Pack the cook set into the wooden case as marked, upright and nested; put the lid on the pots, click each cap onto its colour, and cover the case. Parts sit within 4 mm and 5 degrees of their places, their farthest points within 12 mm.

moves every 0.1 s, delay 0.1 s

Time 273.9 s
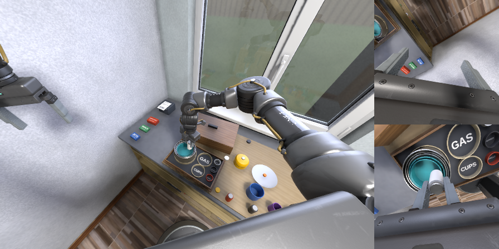C548 R502661354500600500572500431028e556567341 L401573311500600500403500477110e378497253

R445506486500494500500e445503489
R455508489501493500500
R468509492501494501500
R484506496500496501500
hold
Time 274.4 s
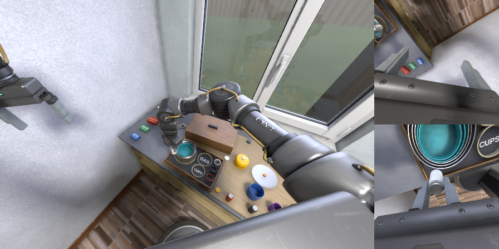C548 R483665349500600500579500438028e537570337 L401574311500600500403500477110e379497253

hold
hold
hold
B500500497
B500500486
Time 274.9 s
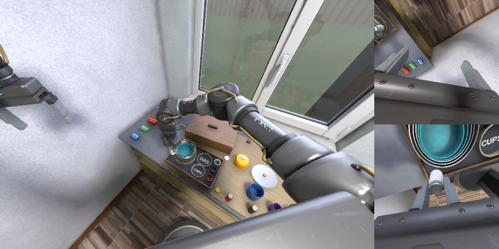C548 R482665348500600500579500439028e536570336 L401573311500600500403500477110e378497253

B500500471
R503500500 L503499501 B500500455
R504500501500501500500 L504499502 B500500444
L504499502 B500500433
L502500501 B500500428
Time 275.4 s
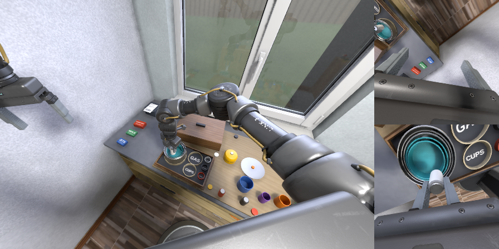C548 R482665348500600500579500438028e533570337 L401573311500600500403500477110e377497250

B500500424
B500500425
B500500428
L501499500 B500500435
B500500446
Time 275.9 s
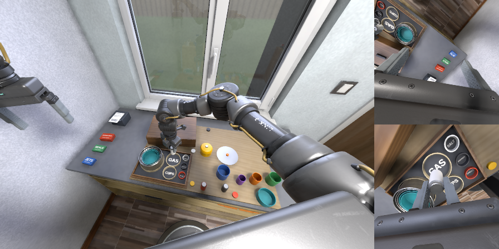C548 R482665348500600500579500438028e533570337 L401573312500600500403500477110e377497250

B500500459
L498500498 B500500475
L497500497 B500500489
R497499499 L497500497
hold
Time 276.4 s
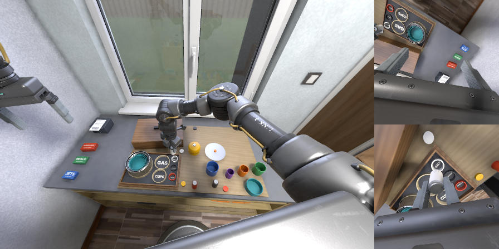C548 R482665348500600500579500438028e536570336 L401573311500600500403500477110e378497253

hold
R501500500500499500500
hold
hold
hold
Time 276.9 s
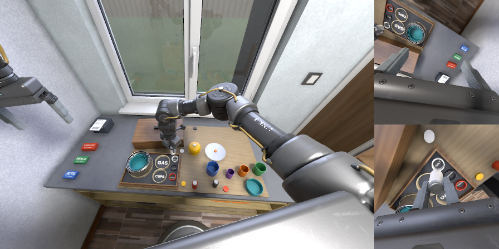C548 R482665348500600500579500439028e535570336 L401573311500600500403500477110e378497253

hold
R502507500
R505516500500501500500
R508526500
R508531500500502500500
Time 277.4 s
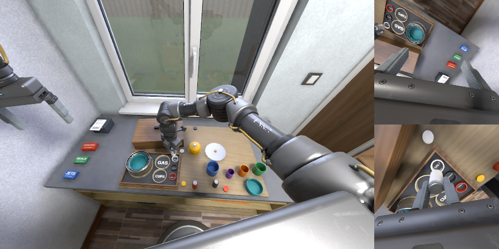C548 R483671348500600500579500438028e536574336 L401573311500600500403500477110e378497253

R507528500
R504520500
R501510500501501500500
hold
R500500500
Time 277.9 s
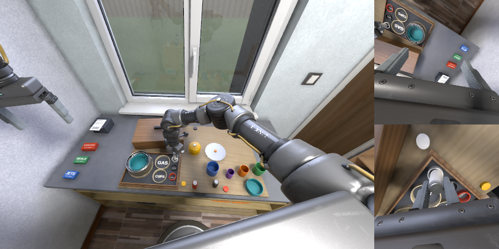C548 R485680348500600500577500436028e536580335 L401573311500600500403500477110e378497253

hold
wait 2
R498500499
R496503499
R496509499
R498515500
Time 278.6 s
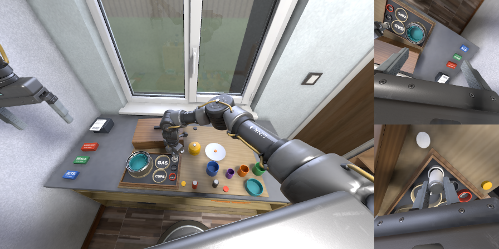C548 R484680348500600500577500436028e535580334 L401573311500600500403500477110e378497253

R500516500
R500514500
hold
R500502500
hold
